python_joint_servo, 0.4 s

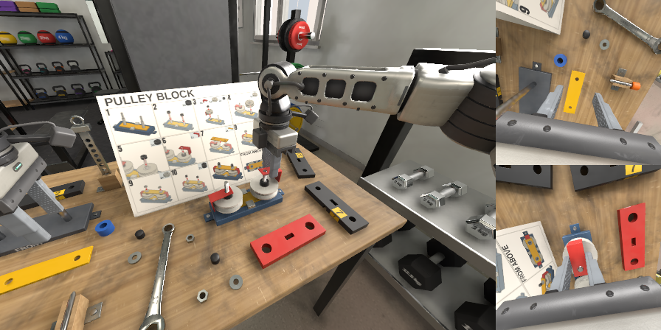R joints 104 18 -99 78 -75 89 -56, 497 -59 101, 0 0 -100, -91 -42 0, 25. L joints 97 83 -78 124 101 -105 -23, 323 341 123, 1 0 -100, -91 -42 0, 54. Torso joints 229. Base. Head 0 36. Camera 128 0 379, 81 0 -58, -1 -100 0
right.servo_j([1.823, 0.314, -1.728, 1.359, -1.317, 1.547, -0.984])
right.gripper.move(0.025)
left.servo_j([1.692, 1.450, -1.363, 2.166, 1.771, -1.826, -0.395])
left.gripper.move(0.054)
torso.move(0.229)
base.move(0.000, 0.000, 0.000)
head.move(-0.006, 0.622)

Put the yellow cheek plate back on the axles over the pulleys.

right.gripper.move(0.001)
left.servo_j([1.575, 1.668, -1.430, 2.184, 1.653, -1.688, -0.617])
head.move(-0.004, 0.621)
